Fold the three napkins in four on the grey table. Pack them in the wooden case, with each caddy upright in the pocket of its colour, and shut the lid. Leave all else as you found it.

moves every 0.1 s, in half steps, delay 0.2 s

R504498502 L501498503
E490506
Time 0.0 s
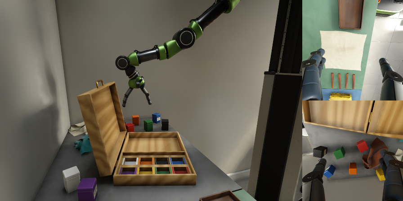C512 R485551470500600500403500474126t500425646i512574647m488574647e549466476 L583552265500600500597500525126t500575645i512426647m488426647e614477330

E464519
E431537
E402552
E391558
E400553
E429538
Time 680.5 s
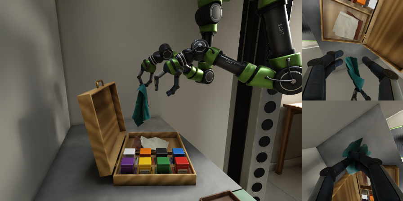C512 R494528495472595516595529493000t500493645i512503647m488506646e594518522 L519528438461591515408464484045t500532646i512470647m488469647e631513401

R549496464502492499500
R549498464502490499500
R544500463502488499500
R527510474502488499500
R504524488502488499500
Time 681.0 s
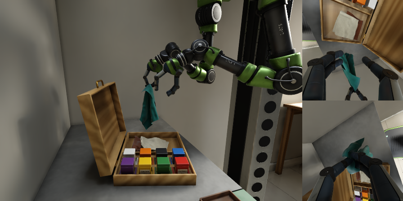C512 R503528487472595516596529498000t500493645i512503647m488506646e598518525 L519528438461591515408464484045t500532646i512470647m488469647e631513401

R485538499500490500500
R474544505
R469546509498494501500
R467546510
R466546512
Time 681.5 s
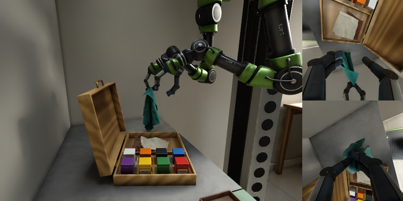C512 R503534485471595514596528504000t500493645i512503647m488506646e600517526 L519528438461591515408464484045t500532646i512470647m488469647e631513401

R464544511499498504500
R464542513
R462542513
R462542513
R460540514501500504500
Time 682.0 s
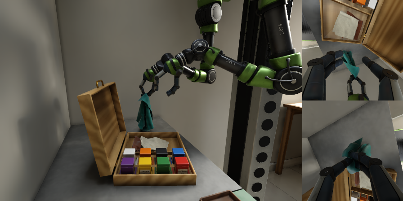C512 R496543487470594514595529506000t500493645i512503647m488506646e599517526 L519528438461591515408464484045t500532646i512470647m488469647e631513401

R460540514
R460540514499500504500
R460540514
R462540513499500504500
R462540513
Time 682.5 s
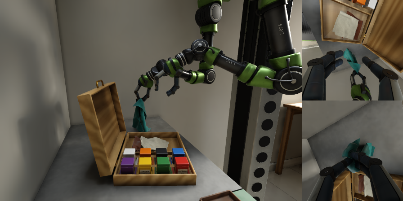C512 R488551490469594514595531506000t500493645i512503647m488506646e597518524 L519528438461591515408464484045t500532646i512470647m488469647e631513401

R462540513499500504500
R460540514499502504500
R463542515499502504500
R463542515499502504500
R462542513499502504500
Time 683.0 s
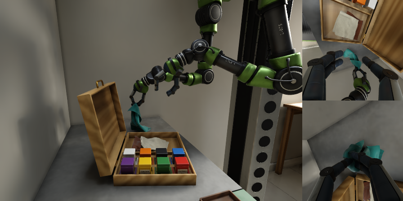C512 R480559493467593514594533506000t500493645i512503647m488506646e594518522 L519528438461591515408464484045t500532646i512470647m488469647e631513401

R460540514
R460540514499502504500
R462540513
R462540513499502504500
R462540513499502504500
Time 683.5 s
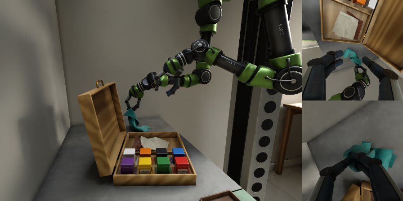C512 R472567496465593514594535504000t500493645i512503647m488506646e589517520 L519528438461591515408464484045t500532646i512470647m488469647e631513401

R462540513500502506500
R462542513
R462542513
R462542512501502504500
R462540512499502504500
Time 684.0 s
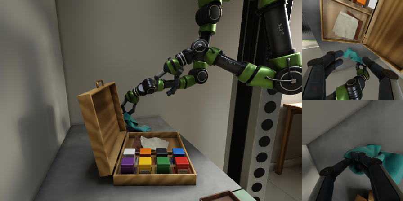C512 R464575498462591515593538503000t500493645i512503647m488506646e583517518 L519528438461591515408464484045t500532646i512470647m488469647e632513401

R462540512499502504500
R462538512499502504500
R468534511499502504500
R476528509
R485518505
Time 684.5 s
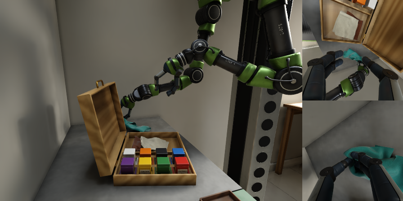C512 R456584501460591515592540502000t500493645i512503647m488506646e574515516 L519528438461591515408464484045t500532646i512470647m488469647e632513401

hold
hold
hold
hold
hold
hold
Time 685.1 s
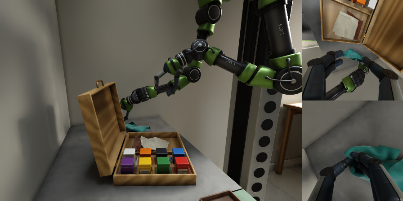C512 R453587501459590515591541501000t500493645i512503647m488506646e570514516 L519528438461591515408464484045t500532646i512470647m488469647e632513401

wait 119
L501510508501500497500
L498524518502502495500
L494544532505502490500
L492560543507504485500
L490570550508504482500
L489574553510506480500
L487574553510506480500
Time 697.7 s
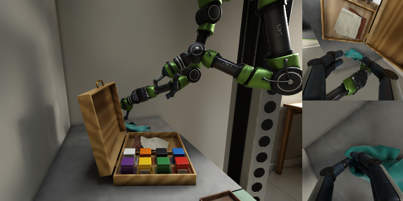C512 R453587501459590515591541501000t500493645i512503647m488506646e570514516 L518533442466592517407468484045t500532646i512470647m488469647e629513401

L488574555510506480500t500499500i500501500m500501500
L488574555510506480500
L488576555510506481500
L485576554508506480500
L485574554508506480500
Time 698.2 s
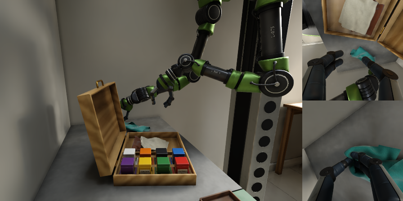C512 R453587501459590515591541501000t500493645i512503647m488506646e570514516 L516547451478595524403481486045t500531646i512470647m488470647e621516404

L483574555507508478500
L483574555507508478500
L482574555507508478500
L482572555507508478500
L483574555506508476500
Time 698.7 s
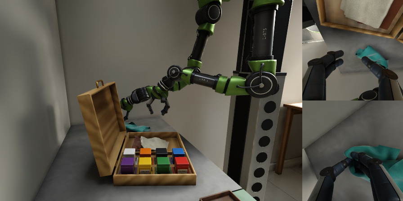C512 R453587501459590515591541501000t500493645i512503647m488506646e570514516 L513563463494595530401497490044t500531646i512470647m488470647e611517409

L483574553507508478500
L480574552506506481500
L479572548506504487500
L478564540504502492500
L483552529
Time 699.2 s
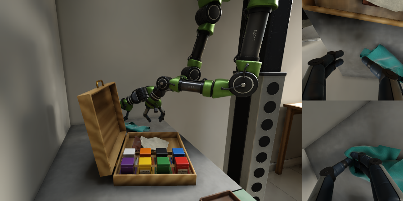C512 R453587501459590515591541501000t500493645i512503647m488506646e570514516 L510578474510594533401512495044t500531646i512470647m488470647e598517416

L490532519
hold
hold
hold
hold
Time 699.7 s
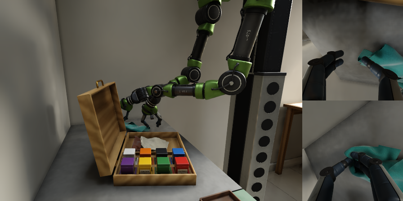C512 R453587501459590515591541501000t500493645i512503647m488506646e570514516 L507588480514593535401516497043t500531646i512470647m488470647e591516420

hold
hold
hold
L501500497
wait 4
L501502502
L499508504
L498518507
L499524509
L499524509
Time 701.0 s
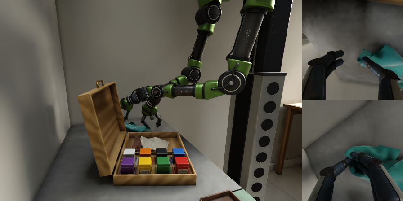C512 R453587501459590515591541501000t500493645i512503647m488506646e570514516 L506588480514593535401516497043t500531646i512470647m488470647e590516420

L499520509
L499512504
L501506502
hold
hold
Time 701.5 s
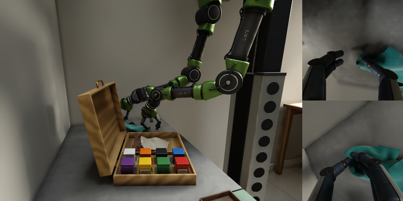C512 R453587501459590515591541501000t500493645i512503647m488506646e570514516 L506593482514593535401516497043t500531646i512470647m488470647e588516421

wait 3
L502502499t500500499
L502504499
L502506499
L501506497
L502506493
L499504485497500499500
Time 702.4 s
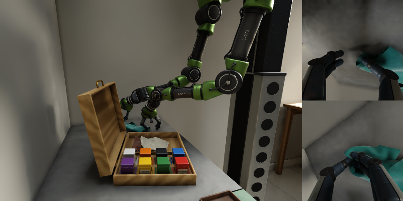C512 R453587501459590515591541501000t500493645i512503647m488506646e570514516 L506593482513593535401516497043t500530645i512470647m488470647e588516421

L498504477495500498500
L496504470493500498500t500502502
L494504466493500498500
L494504464493500498500t500504502
L495506463493500498500
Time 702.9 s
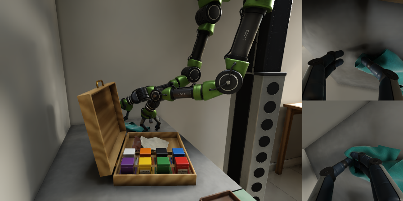C512 R453587502459590515591541501000t500493645i512503647m488506646e570514516 L505593479513593533401516496041t500528644i512470647m488470647e588516421

L495506462493500498500t500505501
L495506463493500498500t500506501
L495506462492500496500
L495504462492498496500t500506501
L494504464492498496500t500506501
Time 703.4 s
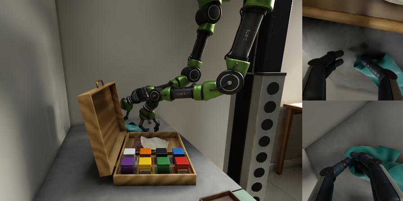C512 R453587502459590515591541501000t500493645i512503647m488506646e570514516 L503593473513595530401515496041t500529645i512470647m488470647e588516420

L496506470
L498506475495500498500
Lt500505501
hold
hold
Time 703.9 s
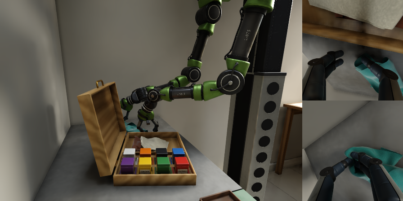C512 R453587501459590515591541501000t500493645i512503647m488506646e570514516 L501593467514595526401516495043t500530645i512470647m488470647e588516420

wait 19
R502498499t500514493i500489495m500490495
Rt500506496i500497497m500496497
R502496499t500497500i500505500m500503500
Rt500494500i500508500m500506500
Rt500493501i500508500m500506501
Ri500506500
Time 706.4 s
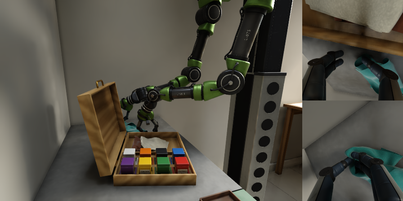C512 R453587502459590515591541501000t500493644i512506646m488507646e570514516 L501593466514596526401516495043t500531645i512470647m488470647e588516419

Rt500498500i500502500m500501500
hold
Rt500497500i500503500m500503500
R503498501
hold
Rm500502500
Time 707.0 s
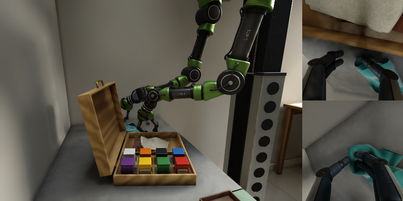C512 R453586502459590515591541501009t500486645i512512646m488512646e570514516 L501593466514596526401516495043t500531645i512470647m488470647e588516419

R502498499t500496500i500504500m500505500
hold
R502498499
hold
R502498499t500496500i500504500m500504500
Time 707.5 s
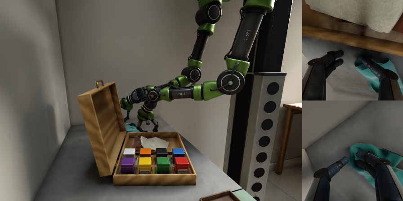C512 R454586502459590515591541501019t500481645i512517646m488517646e571514516 L501593466514596526401516495043t500531645i512470647m488470647e588516419

R504496499
hold
hold
Rt500496500i500505500m500504500
R502498499
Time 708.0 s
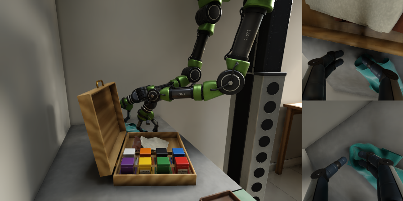C512 R454586502459590515591541501028t500477645i512522646m488522646e571514516 L501593466514596526401516495043t500531645i512470647m488470647e588516419

hold
Lt500504502
hold
hold
Lt500505501
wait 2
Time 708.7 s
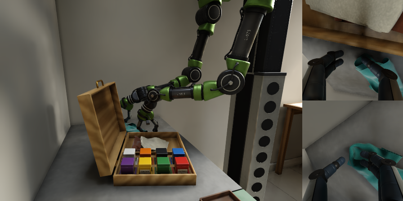C512 R454586502459590515591541501036t500473645i512526646m488526647e571514516 L501593466514596526401516495043t500530646i512470647m488470647e588516419

hold
hold
Lt500505500
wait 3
R506486500t500499500m500501500
R513474500t500498500i500502500m500502500
R520456501499502498500
R526446501495504493500
R528438501491506486500
R530440500484506478500
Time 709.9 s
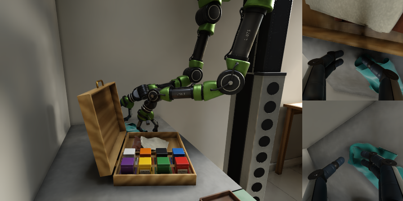C512 R456582502460590515591541501039t500471645i512528646m488527647e574515516 L501593466514596526401516495044t500531645i512470647m488470647e588516419

R528446496480506473500 Lt500504501
R532456495479506471500m500499500
R539470490478504469500i500499500m500499500
R549482489478504469500i500500501
R561494487480502469500t500504499i500497499m500497499
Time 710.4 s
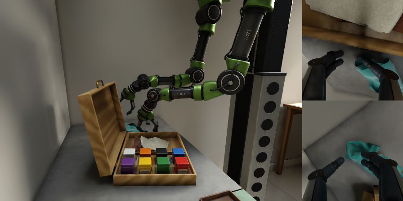C512 R461572502472596507596529494040t500471645i512528646m488528647e577516518 L501593466514596526401516495044t500531645i512470647m488470647e588516419

R569500484481500471500t500502500i500498500m500499500
R574502482482500473500t500503500m500498500
R575504479482500474500t500500501m500500501
R575504478482500474500
R574508476482500474500t500501500
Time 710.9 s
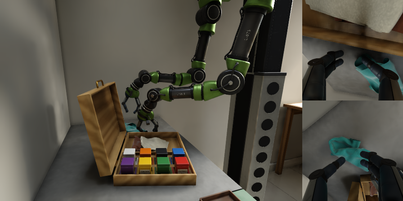C512 R474571498493599493599507489035t500474645i512526646m488525646e579516519 L501593466514596525401516495044t500531645i512470647m488470647e588516419

R570510471482500473500t500501500i500499500m500499500
R564516466484500472500
R554528462484500474500i500499500
R545540459487498477500t500501500m500499500 Lt500503502
R536552459489498481500i500499500
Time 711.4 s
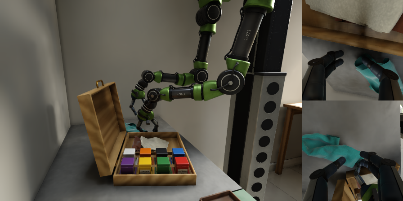C512 R488573493510598481599488490034t500474646i512525646m488525647e584517520 L501593466514596525401516495044t500531645i512470647m488470647e588516419

R530558460490498484500
R522554467493498487500 Lt500504501
R516546473495498491500
R509528484
Lt500504500
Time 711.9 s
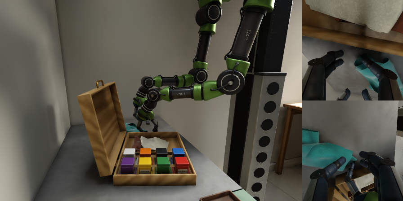C512 R494583485522594475597476492032t500475646i512524646m488524647e583517519 L501593466514596525401516495043t500530646i512470647m488470647e588516419

hold
hold
R502500499
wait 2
R501504497
R501510497
R501516496499500498500
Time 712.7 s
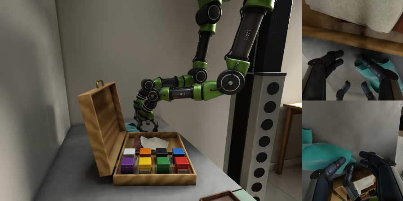C512 R495585484523594474596474493032t500475646i512524646m488524647e582517519 L501593466514596525401516495043t500531645i512470647m488470647e588516419

R502522495
R502524495
R502526495498500501500
R502524495
R501518496 Lt500504501
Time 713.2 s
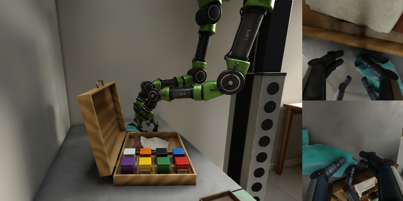C512 R495589483524593474596473493032t500475646i512524646m488524647e581517519 L501593466514596525401516495043t500531645i512470647m488470647e588516419

R501512497
hold
hold
hold
hold
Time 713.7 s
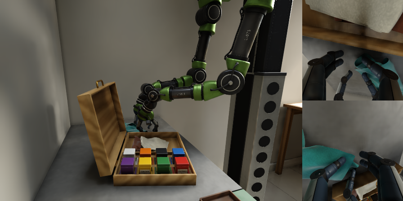C512 R495592482524593473596474493032t500475646i512524646m488524647e580516519 L501593466514596525401516495043t500531645i512470647m488470647e588516419

hold
R502502499
R503504501
R505504507
R508506512t500499500
R513506519
R515504524
R516504528
R517502530t500497501
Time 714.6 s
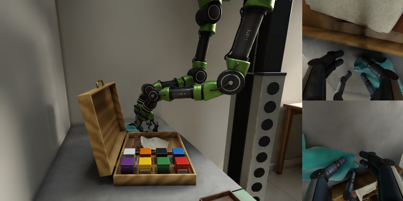C512 R496593484523593473596474493031t500476645i512524646m488524647e581517519 L501593466514596526401516495044t500531645i512470647m488470647e588516419

R519504529
R519504529t500496501
R519504529
R518504532
R520504531501500497500
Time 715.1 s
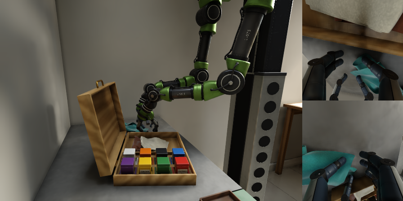C512 R499593489523593473596474493032t500476645i512524646m488524647e585517520 L501593466514596526401516495044t500531645i512470647m488470647e588516419

R516504528t500497501
R514504522
R512504517t500497501
hold
Rt500497501
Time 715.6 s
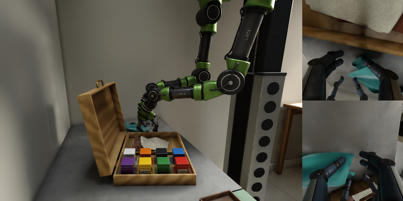C512 R501592495523593473596474493032t500475645i512524646m488524647e588517522 L501593466514596526401516495044t500531645i512470647m488470647e588516419

hold
Lt500503501
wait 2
R506504504502500499500
R508504510504500501500
R512504517509500501500
R517504524513502502500
